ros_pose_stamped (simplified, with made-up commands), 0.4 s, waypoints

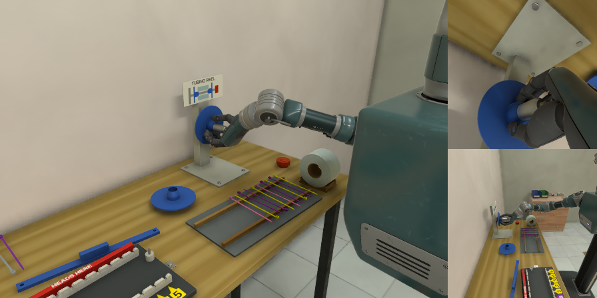R 692 -158 150, 100 10 3, 1 15 -99, 29, tips 15 26 124, 21 69 125, 5 69 125, -12 62 122, -28 64 109. Base. Camera -73 478 511, 69 -61 -40, -66 -75 0
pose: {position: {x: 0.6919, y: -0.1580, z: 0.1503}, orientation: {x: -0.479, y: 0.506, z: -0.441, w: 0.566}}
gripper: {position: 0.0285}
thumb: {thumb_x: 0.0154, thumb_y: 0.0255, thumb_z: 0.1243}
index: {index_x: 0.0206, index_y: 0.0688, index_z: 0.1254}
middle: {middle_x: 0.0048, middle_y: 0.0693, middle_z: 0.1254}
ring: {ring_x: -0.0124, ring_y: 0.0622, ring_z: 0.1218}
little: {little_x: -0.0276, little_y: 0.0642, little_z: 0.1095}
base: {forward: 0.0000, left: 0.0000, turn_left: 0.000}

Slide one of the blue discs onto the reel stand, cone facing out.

pose: {position: {x: 0.7006, y: -0.1570, z: 0.1504}, orientation: {x: -0.479, y: 0.507, z: -0.440, w: 0.566}}
gripper: {position: 0.0131}
thumb: {thumb_x: 0.0175, thumb_y: 0.0513, thumb_z: 0.1160}
index: {index_x: 0.0205, index_y: 0.0517, index_z: 0.1204}
middle: {middle_x: 0.0054, middle_y: 0.0584, middle_z: 0.1214}
ring: {ring_x: -0.0124, ring_y: 0.0630, ring_z: 0.1218}
